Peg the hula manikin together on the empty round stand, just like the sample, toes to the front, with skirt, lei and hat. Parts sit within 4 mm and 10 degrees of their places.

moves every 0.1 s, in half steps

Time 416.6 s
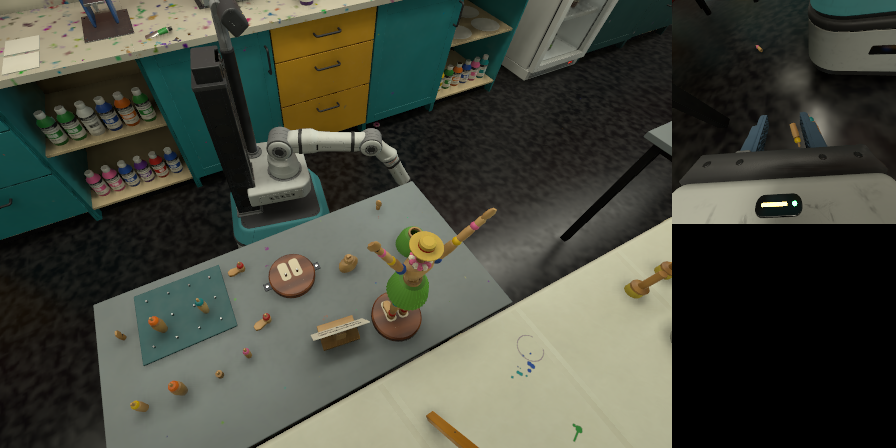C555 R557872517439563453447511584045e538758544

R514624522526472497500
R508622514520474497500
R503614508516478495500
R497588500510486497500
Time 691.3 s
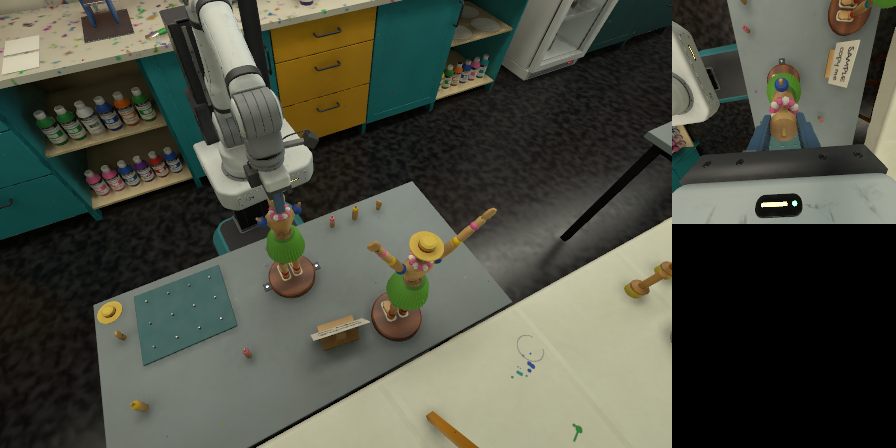C555 R468646367500600499546499411034e429568449

R500506500
hold
hold
R500502500500500500523
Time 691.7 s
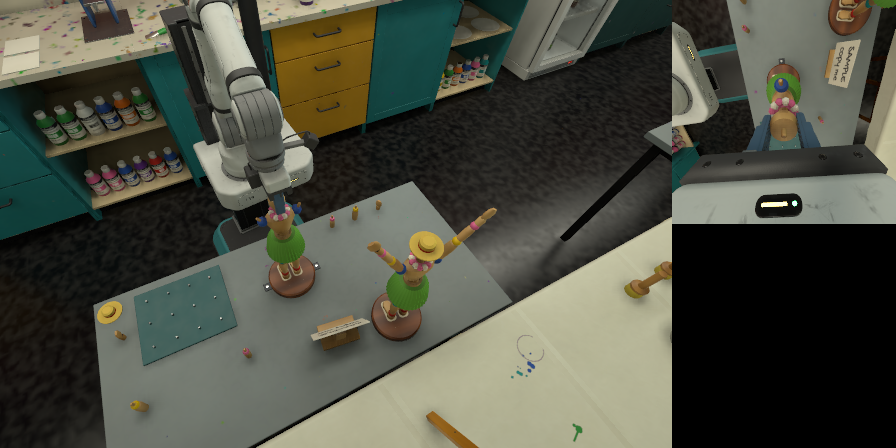C555 R468647367500600499546499411034e429568449

hold
hold
hold
hold
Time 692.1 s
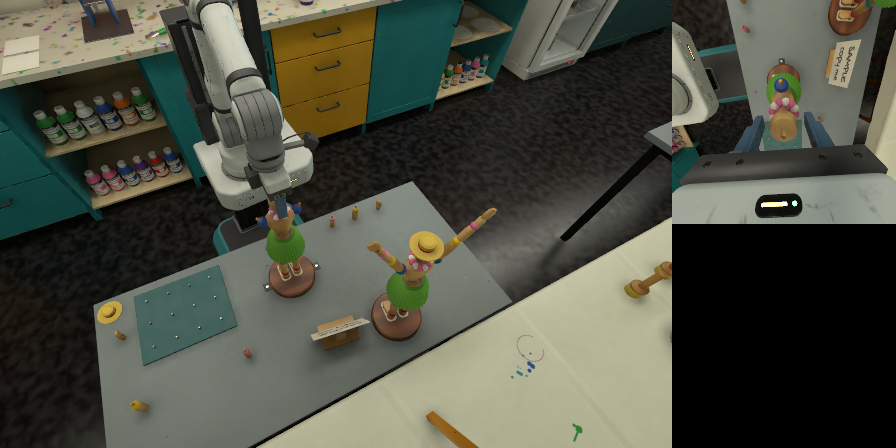C555 R468647367500600499546499411057e429568449

hold
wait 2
R500478500
R500458500
R497446500
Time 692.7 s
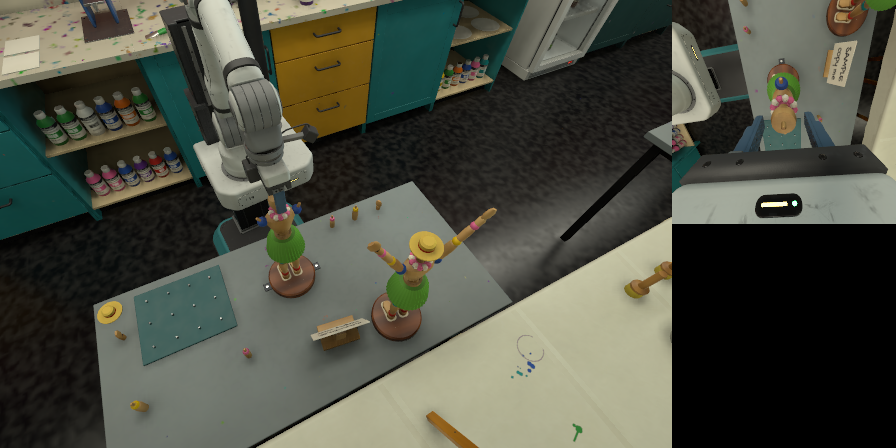C555 R468643367500600499546499411057e429568450

R491450495
R466480483
R439516471
R419544464
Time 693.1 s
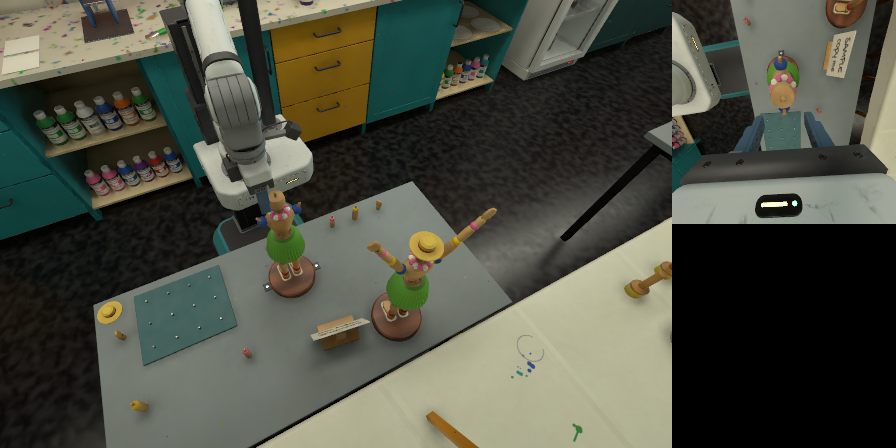C555 R459640363501600499546499411057e428568450

R410556463
R407564466
R407566469
R407568471
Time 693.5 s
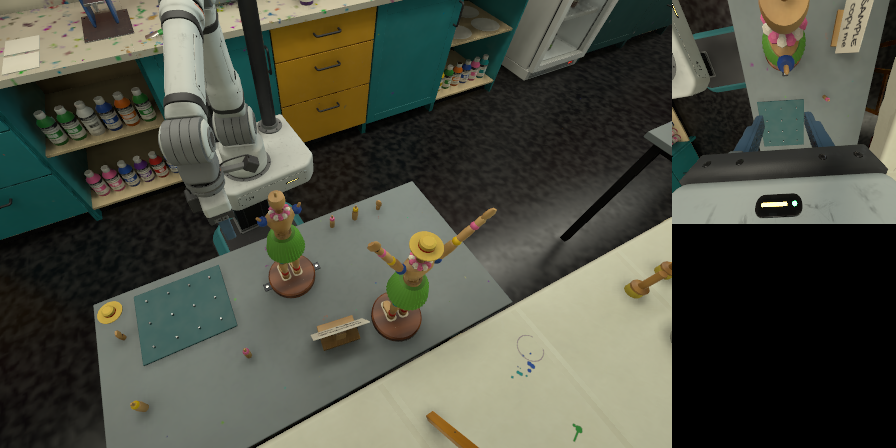C555 R439654356501600500546499411057e427568445

R406568474
R405568475501500502500
R404570478
R404570481
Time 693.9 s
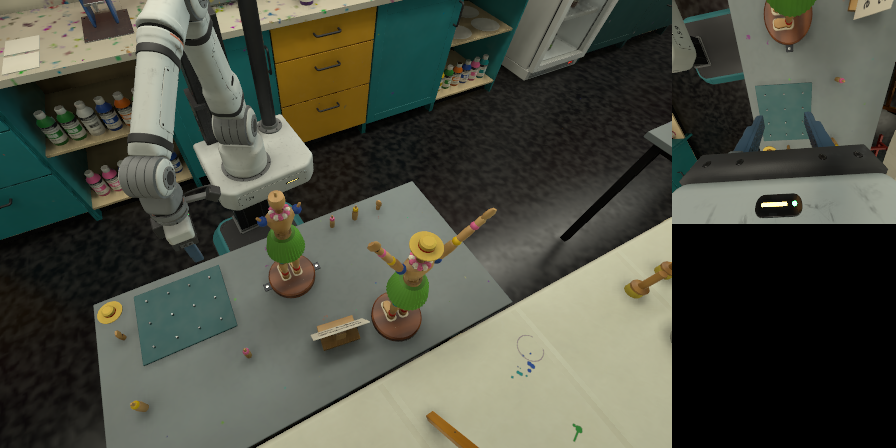C555 R421667351501600500546500411057e424570436

R405570483
R405570483
R405570483
R405570485
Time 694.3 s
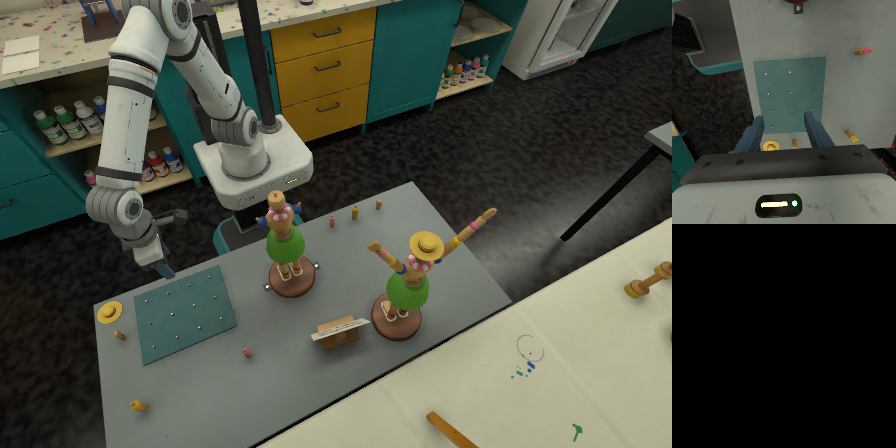C555 R398684347501600500546500411057e417574424

R405570485
R405570485
R405570485
R404570484
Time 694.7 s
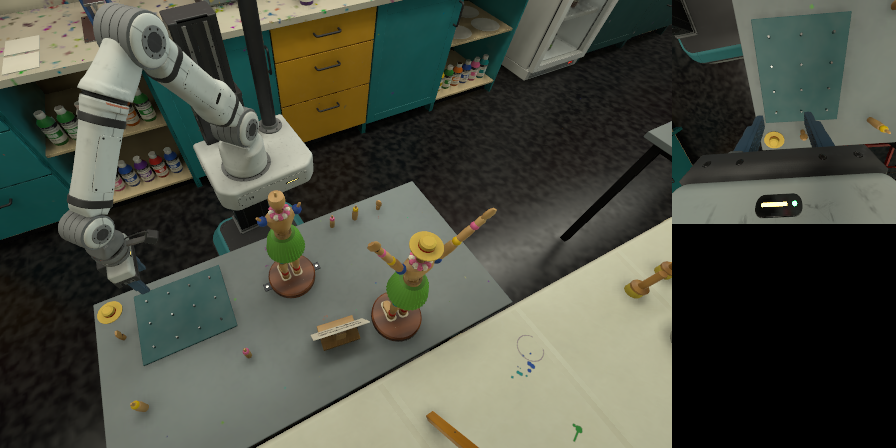C555 R380697344501600500546500411057e406581412

R404570484
R405570483
R405570483
R406570480498500501500
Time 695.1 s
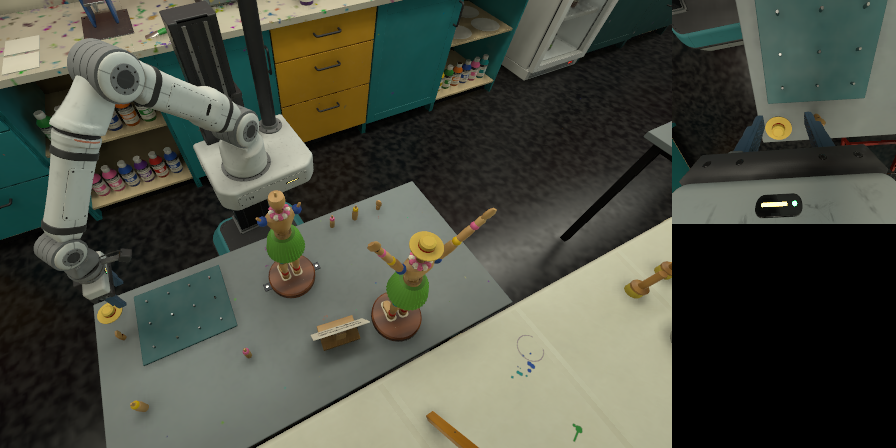C555 R359712341501600501546500411057e393592401

R408568480
R422558482
R441544486
R467524490
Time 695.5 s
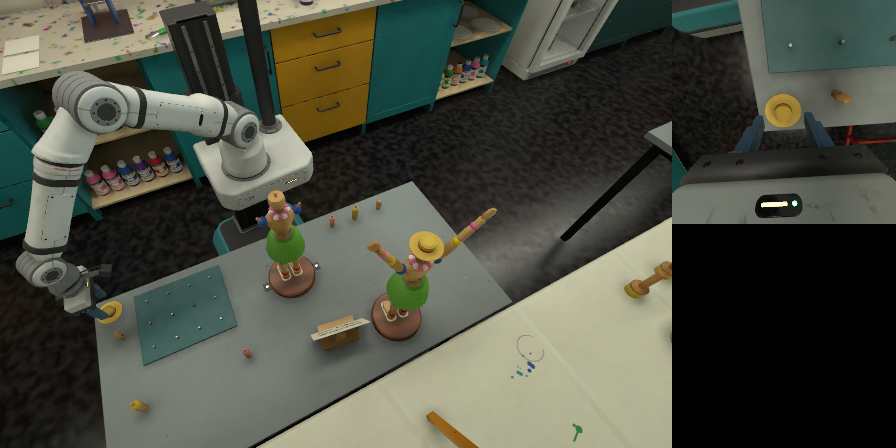C555 R341725337501600500546500411057e381604395

hold
hold
hold
R498520501
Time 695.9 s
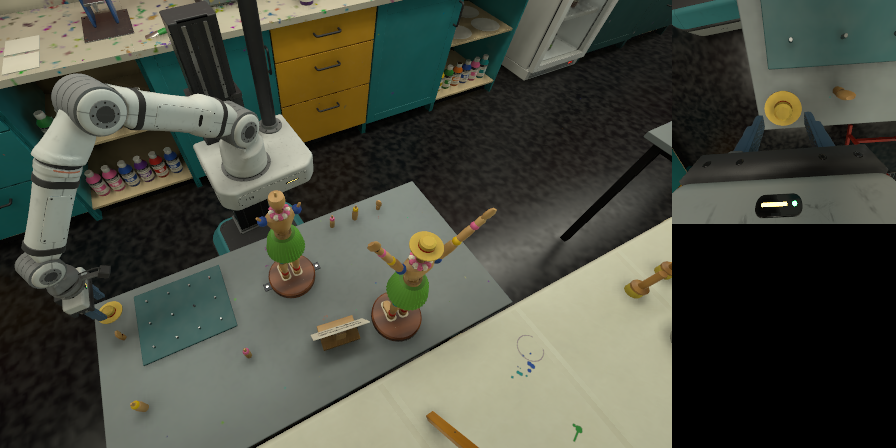C555 R341726337500600500546500411057e380605394

R498540501
R497546500499500498500
R500536500
R500520500
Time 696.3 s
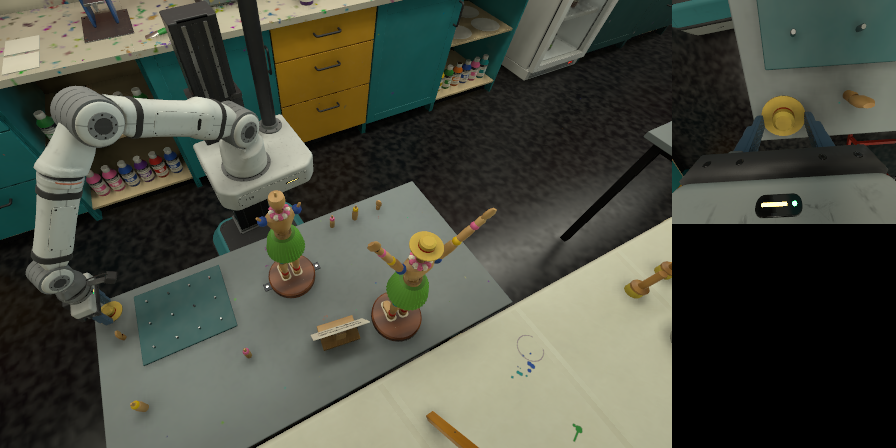C555 R340735337501600499546499411057e378610391

R500508500
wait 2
R500500500500500500460
R500500500500500500460
R500500500500500500460
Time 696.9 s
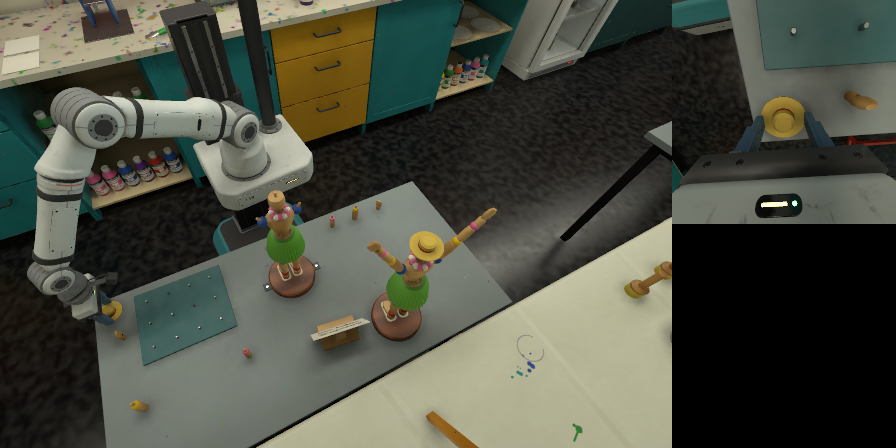C555 R340735337501600500546499411052e378611391

hold
R500500500500500500460
R500500500500500500461
hold
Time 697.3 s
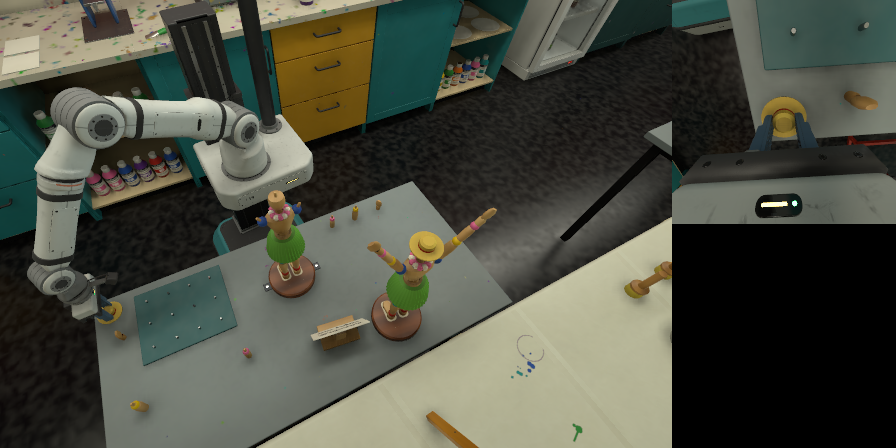C555 R340735337501600500546499411030e378611391

hold
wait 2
R504478502
R514456505
R536436510
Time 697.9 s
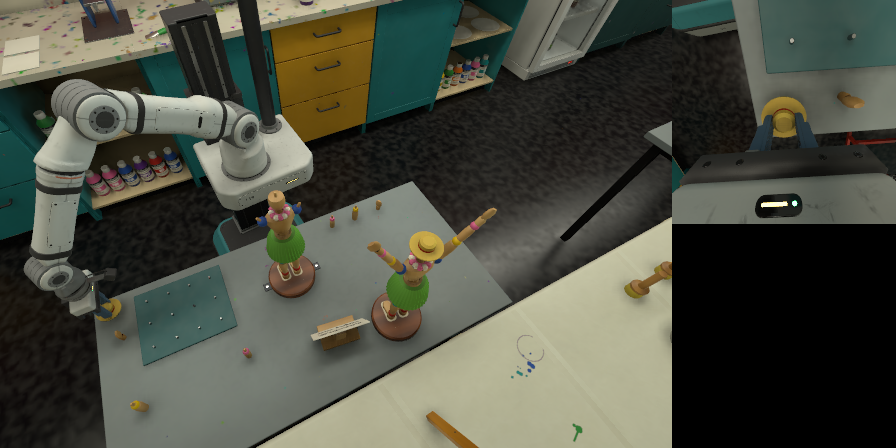C555 R343729338501600499546499411030e379607393

R555426515
R572420517
R582420520
R586420522
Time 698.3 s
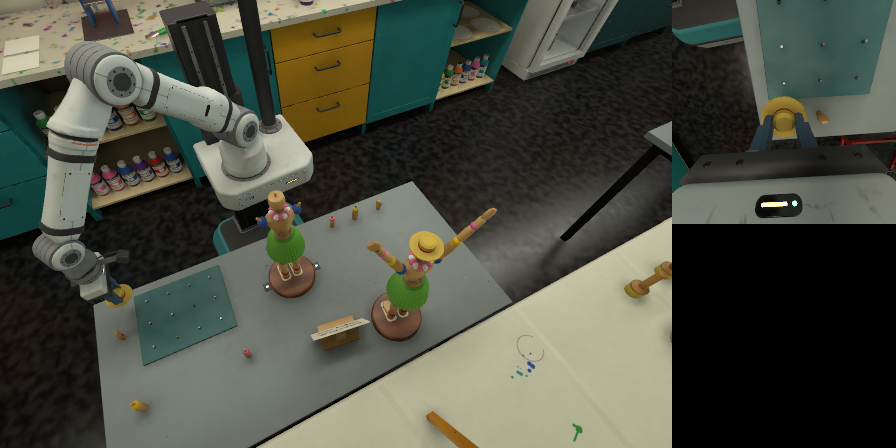C555 R359712342500600499546499411030e391593401

R586422522
R586422522
R587424521
R587422521
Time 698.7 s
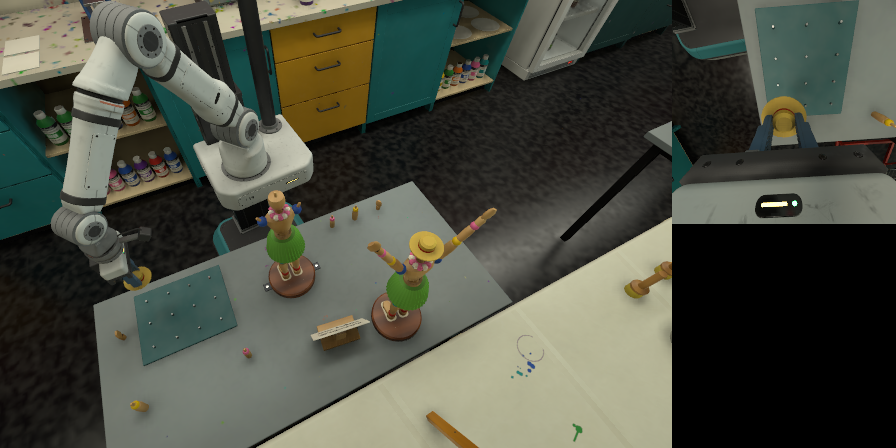C555 R377695346500600499546499411030e404581413

R587422521
R586422519
R586422519
R586422519503500500500
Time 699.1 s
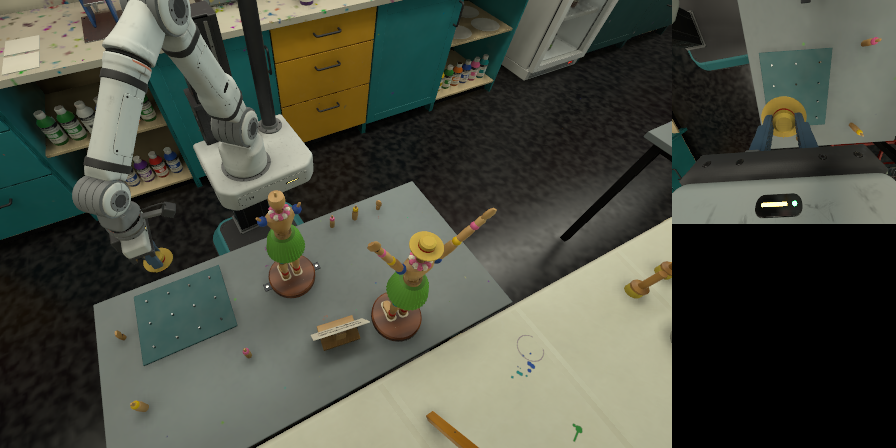C555 R396678351500600499546499411030e415573427

R586422519
R588422518
R588422518
R588422518
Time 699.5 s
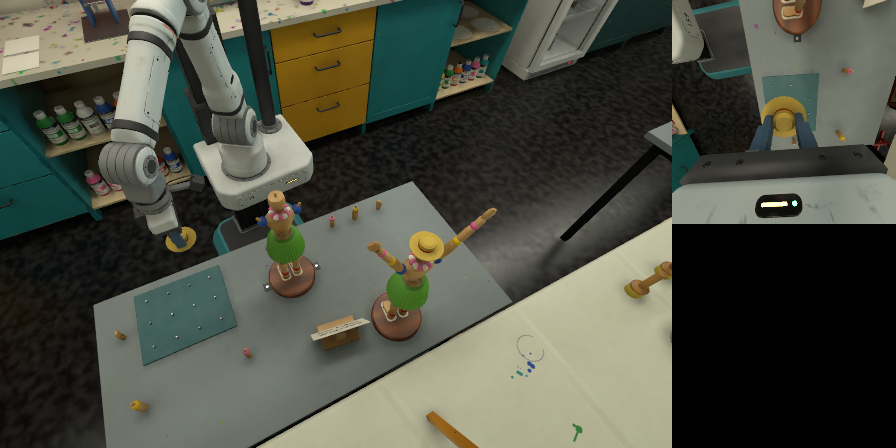C555 R415661355499600500546500411030e422569440

R588422518
R589424517
R592428517
R595432517
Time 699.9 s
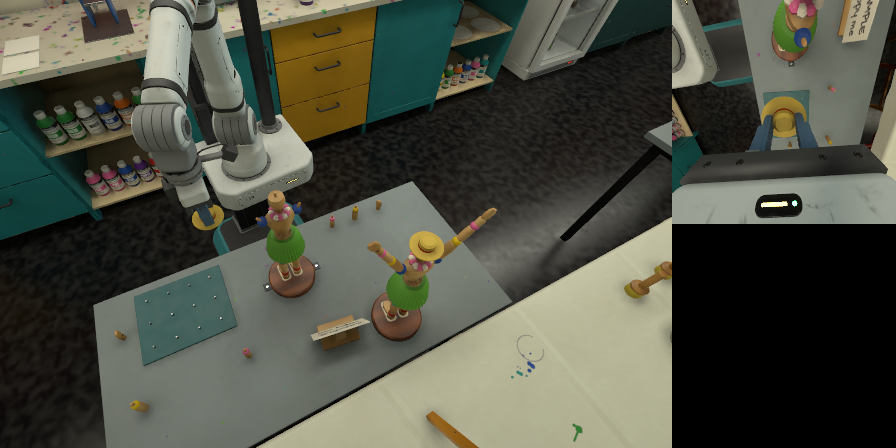C555 R434645359499600500546500411030e425568449

R598436518
R603442518
R604452520
R592468517
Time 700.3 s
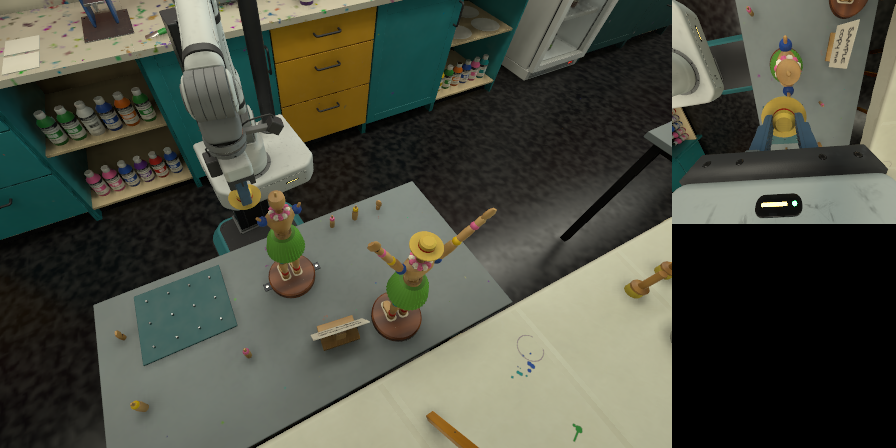C555 R456634364499600500546500411030e427568452

R571482513
R541492506
R514498502500500500500
hold
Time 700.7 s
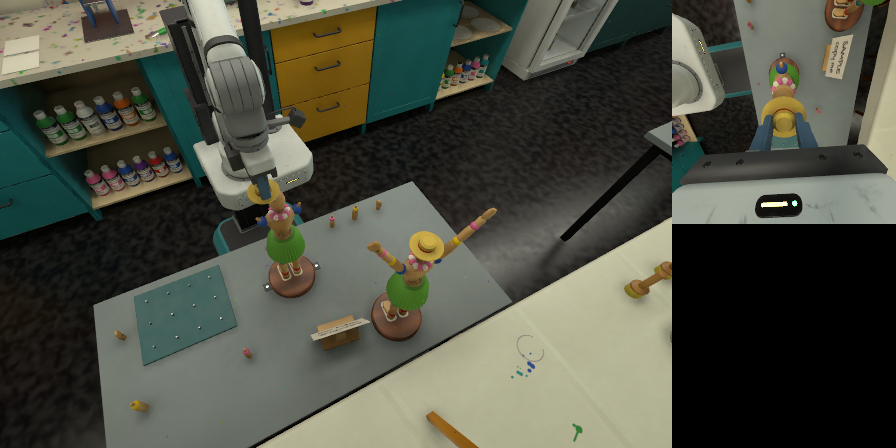C555 R463632365500600500546500411030e428568451

hold
R511502504
R520504510499500498500
R523506513
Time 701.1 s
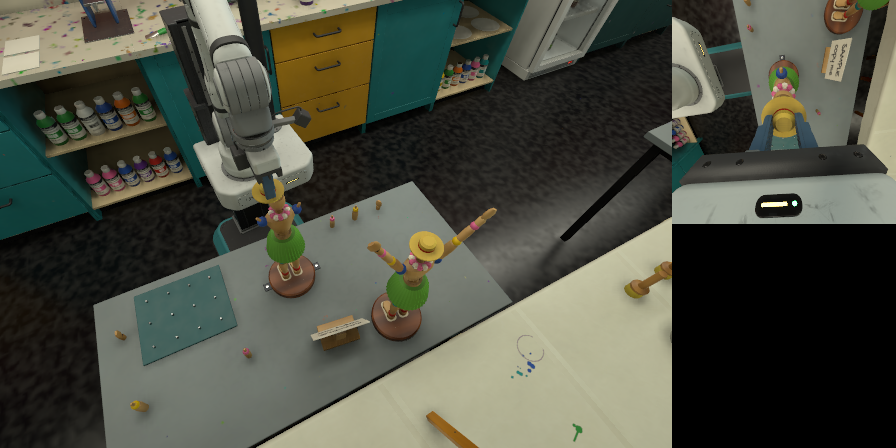C555 R466633366500600499546499411030e428568451

R520506512
R513510507
R507512502
R502512499
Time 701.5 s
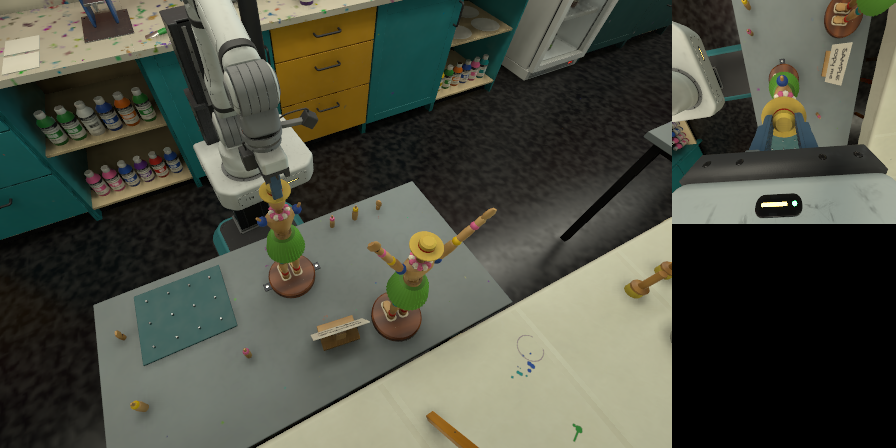C555 R468635367500600499546499411030e428568451

R500514500
R500514500
R500514500
R498512501
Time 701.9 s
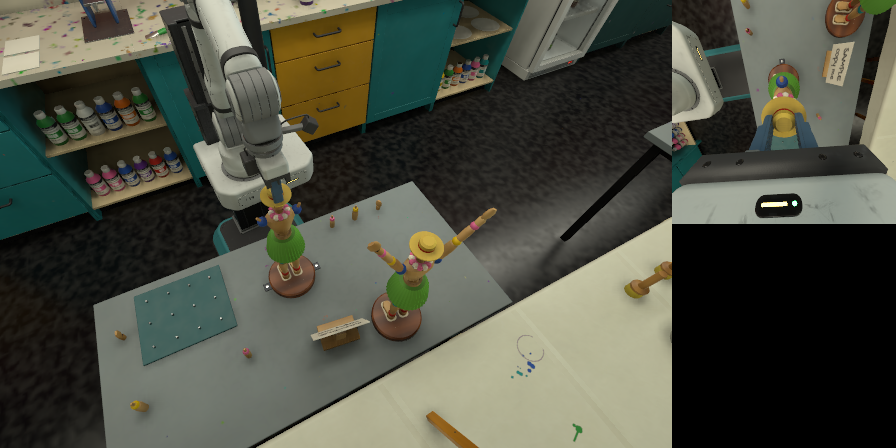C555 R468639367500600500546499411030e428568451

R500508500
R500504500
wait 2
R500502500500500500517
R500500500
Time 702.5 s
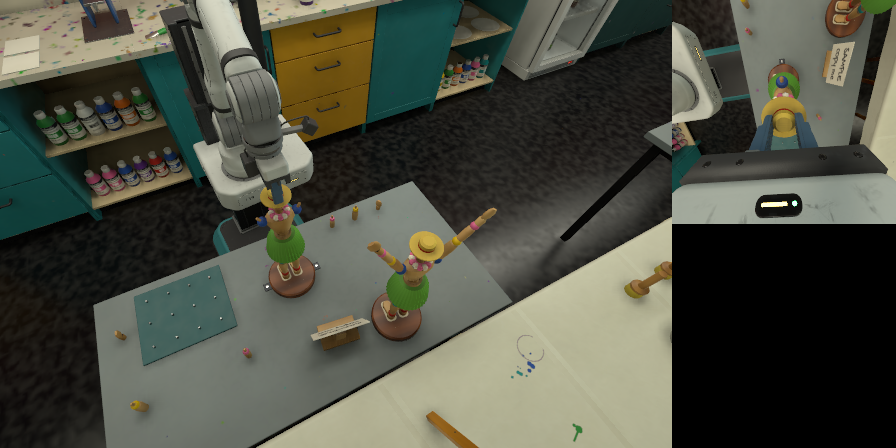C555 R468639367500600499546499411030e428568451

hold
hold
hold
R500482500
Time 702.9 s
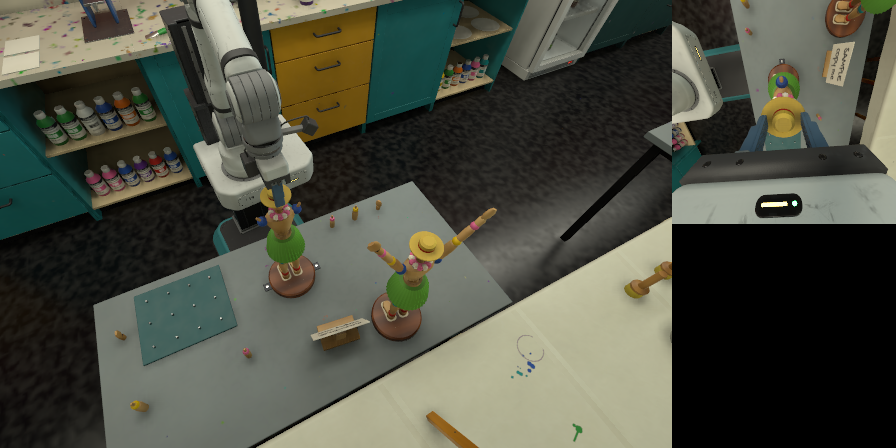C555 R468639367500600499546499411047e428568451

R496468498
R475480487
R451504473
R430530456
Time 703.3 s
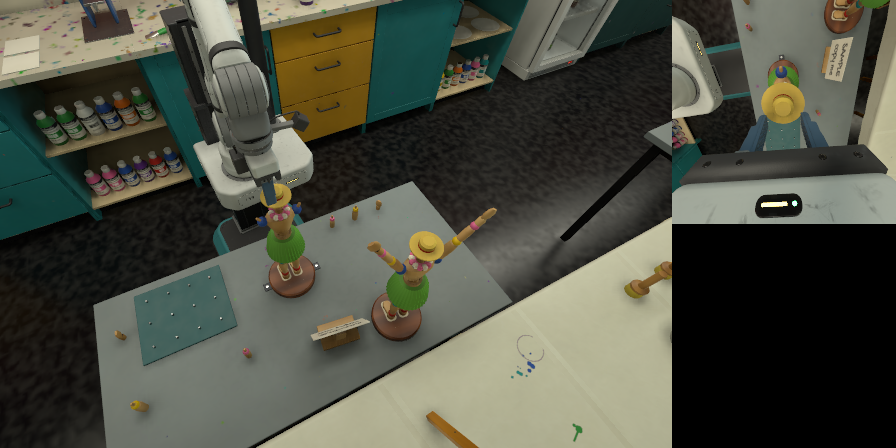C555 R463636365501600499546499411047e428568450

R418548444
R416560438
R418564434
R423566434
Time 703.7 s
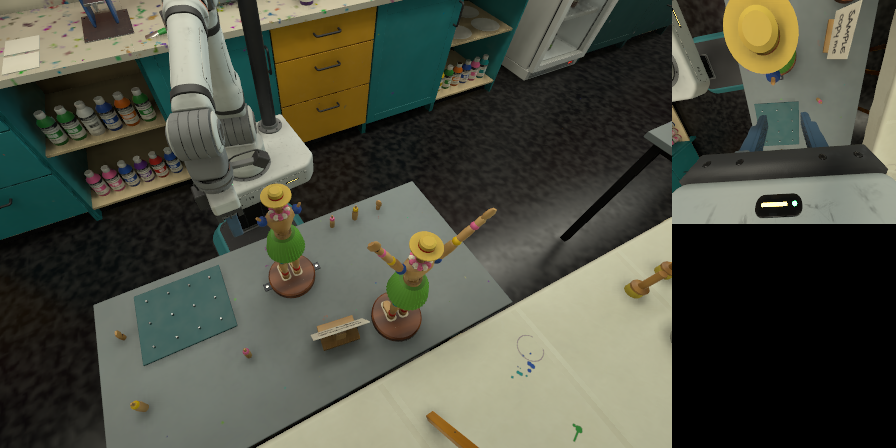C555 R445648352501600500546499411047e428569441

R426566431
R429568429500502503500
R432568426
R436568421
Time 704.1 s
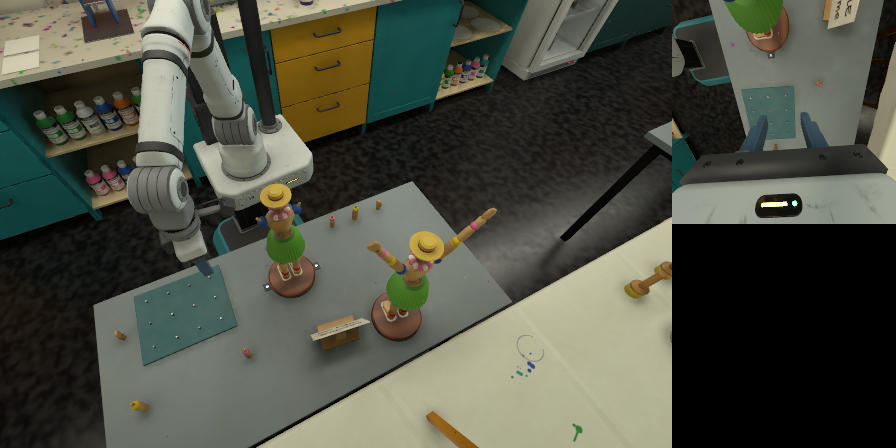C555 R430662336500600500546500411047e426574424

R437568420
R438570421
R440570420
R442570419
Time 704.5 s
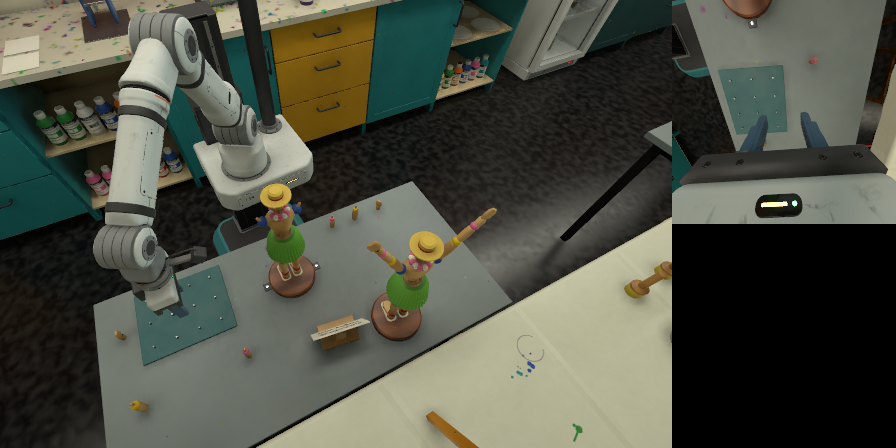C555 R416677319500600500546500411047e421583405

R443570418
R445570416
R445570416
R443570418499502498500
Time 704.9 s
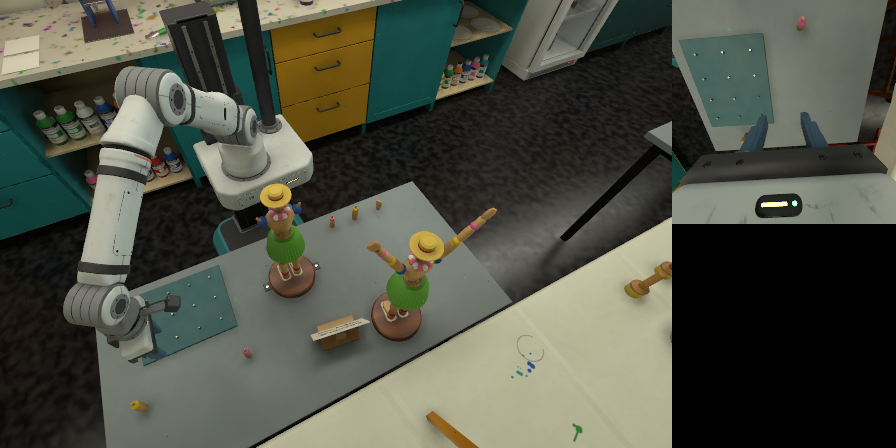C555 R405690304500600500546500411047e415599387

R443570418
R440570417
R441568422
R448558434
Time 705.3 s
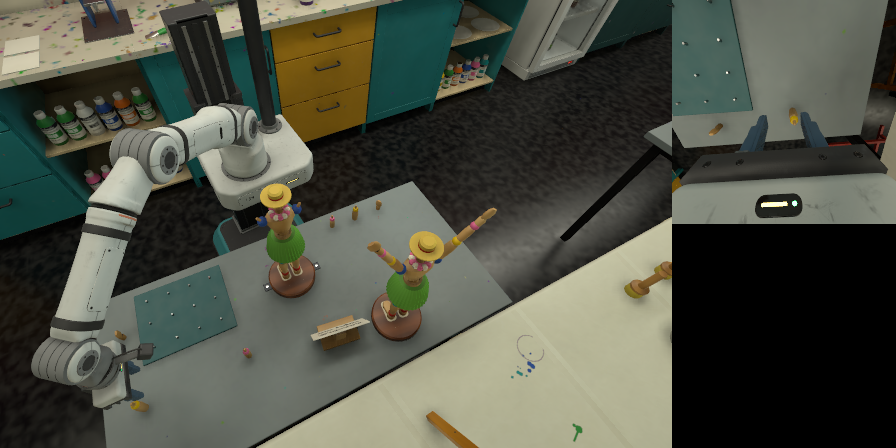C555 R391707284501600501545500411047e408622371

R461544450
R479524473
R493508491
hold
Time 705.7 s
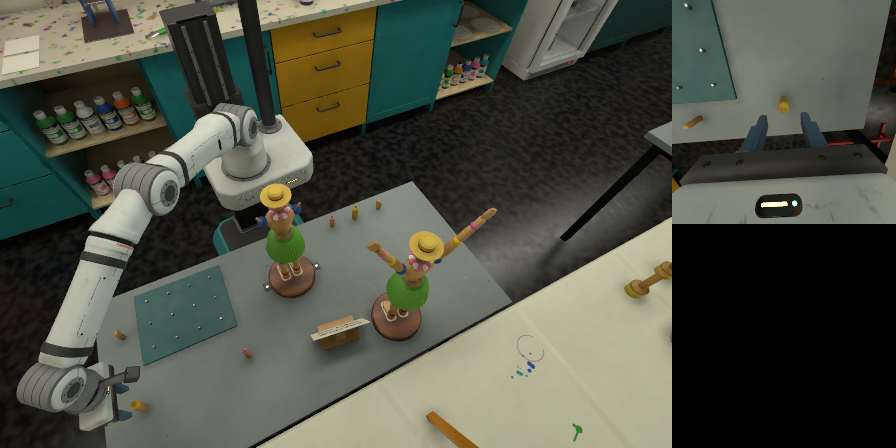C555 R385713278501600500545500411047e405635366

hold
R501530502498500501494
R502558503
R501568502
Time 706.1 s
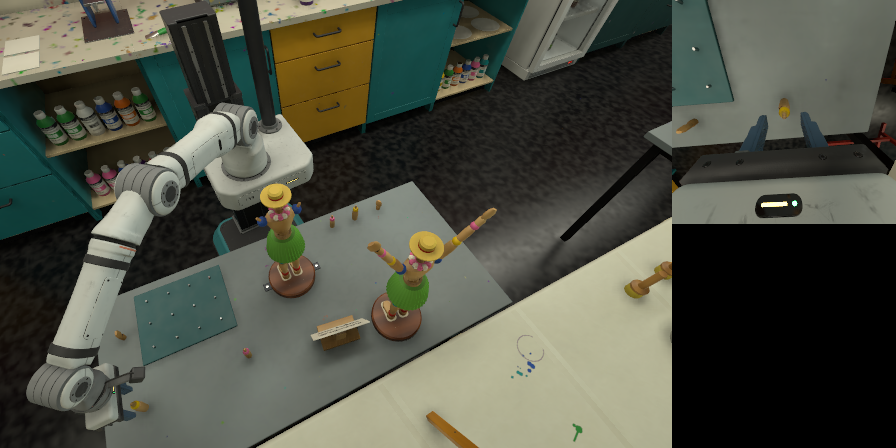C555 R385719278500600499545499411044e405636366

R500562500
R500552500
R500544500
R500526500
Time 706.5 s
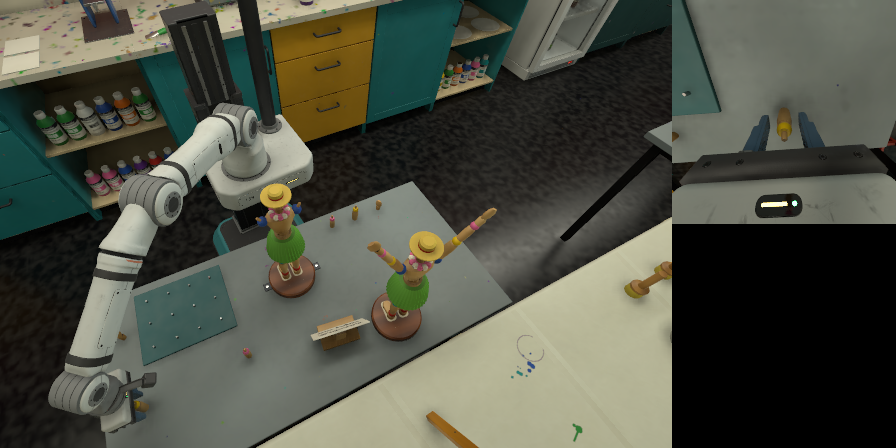C555 R385731278500600499545499411041e404642364

hold
hold
hold
R500498500500500500460
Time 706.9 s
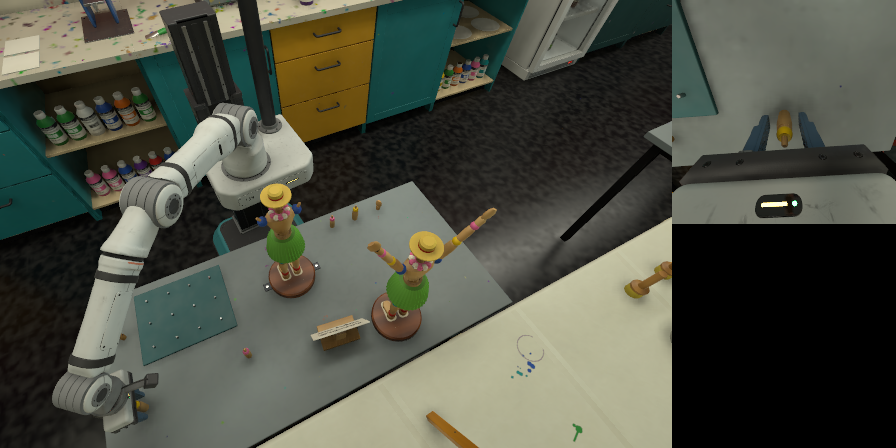C555 R385732278500600499545499411041e404642364

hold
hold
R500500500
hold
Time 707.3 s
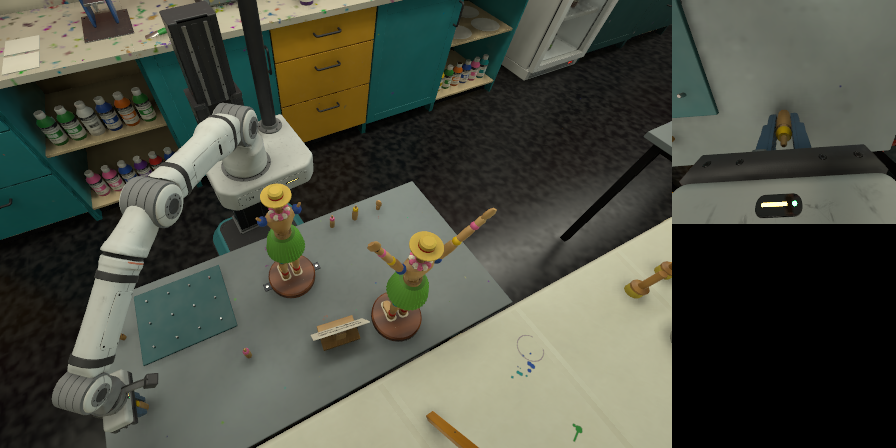C555 R385732278500600499545499411019e404642364

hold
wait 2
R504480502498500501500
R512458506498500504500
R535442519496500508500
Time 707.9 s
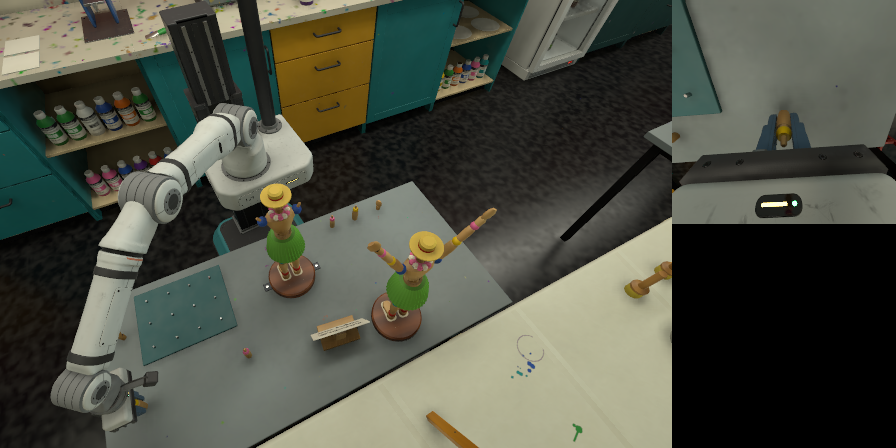C555 R387728278499600498545499411018e405638365

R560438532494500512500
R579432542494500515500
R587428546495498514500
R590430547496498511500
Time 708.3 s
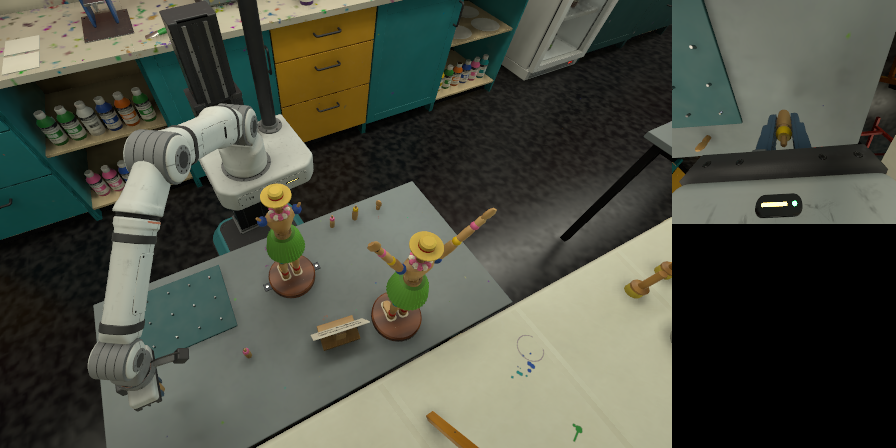C555 R402713286489599494545499411019e417615374

R590432547496500511500
R591434548496500511500
R591434548496500511500
R592434550495500509500
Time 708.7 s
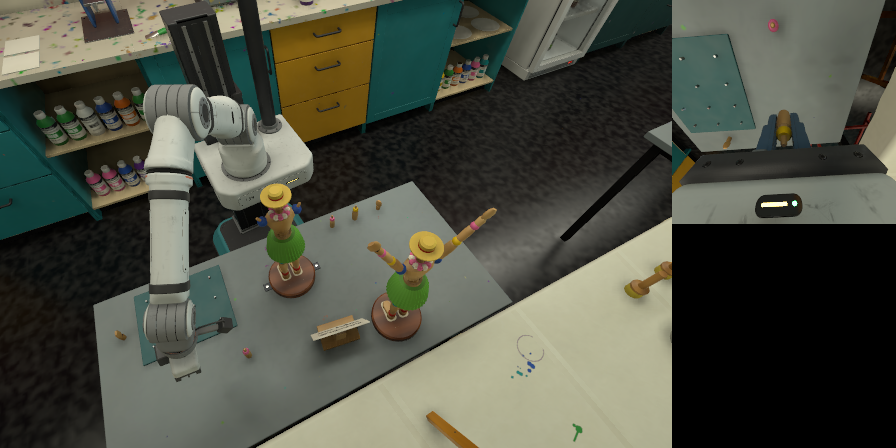C555 R420701295482598490546499411018e429600386

R591436551495500509500
R589436552497500510500
R589436552497500510500
R589436555496498508500
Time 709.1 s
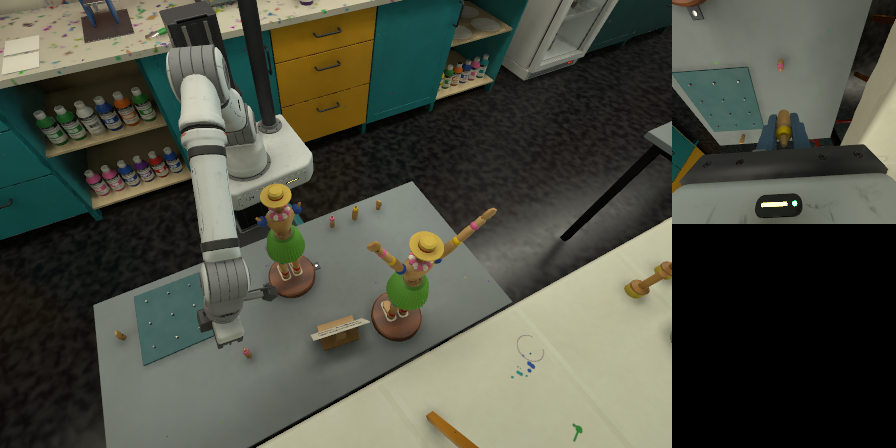C555 R442685308474595486546499411018e439589398

R587436559496498508500
R585436563496500508500
R583438564497500510500
R580438570497500510500
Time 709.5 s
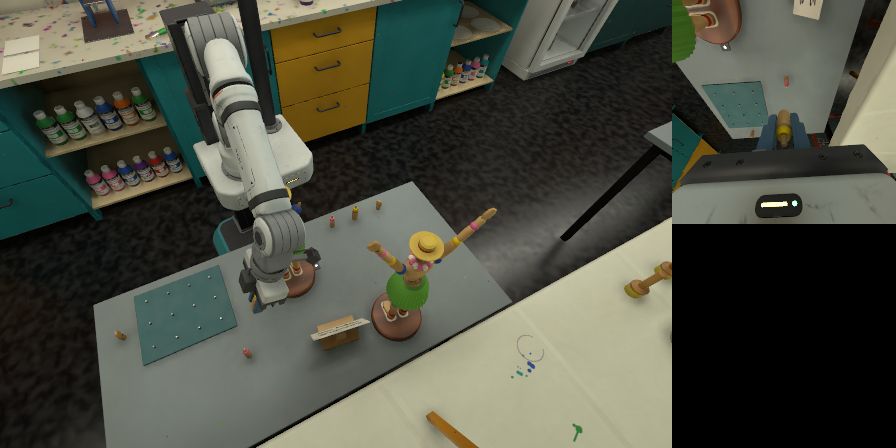C555 R459673320468593482546499411018e446582411

R575440573496500508500
R568440581496500508500
R563440588496500508500
R554444595498500507500
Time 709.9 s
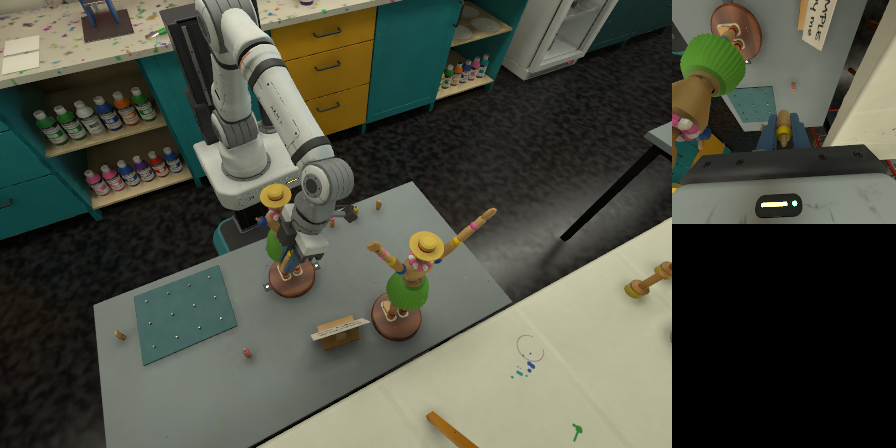C555 R476658339462590479547499412018e449577424

R544448602498500507500
R529452609498500507500
R515458610499500506500
R502470597
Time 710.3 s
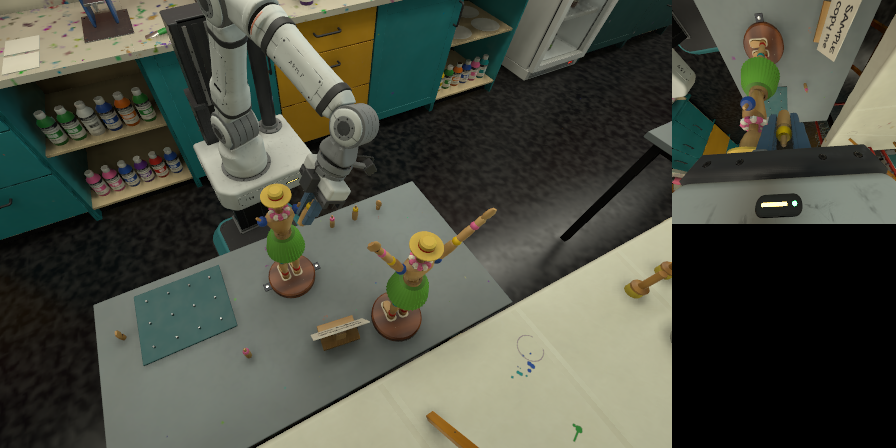C555 R484647362458587476547499412018e445572439

R495480575501500502500
R495490542
hold
hold
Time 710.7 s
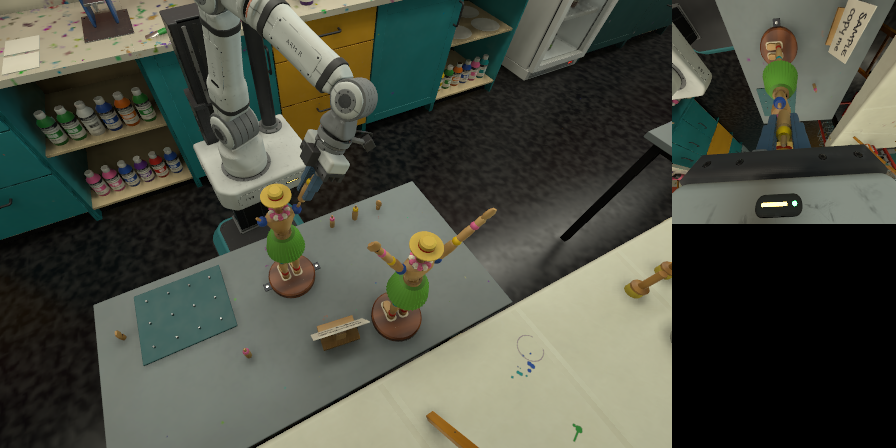C555 R483645373457587476547500412018e440570445

hold
R501506507498504501500
R500514513497506500500
R499516511
